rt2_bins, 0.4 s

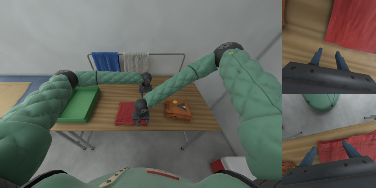R 484 0 58, 0 1 -100, -1 100 1, 84. L 725 -39 83, 0 0 -100, -1 100 0, 43. Base. Head 0 46. Camera 146 0 727, 69 0 -73, 0 -100 0

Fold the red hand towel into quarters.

0 141 110 125 128 128 128 84 110 124 109 128 128 128 155 128 128 128 128 128
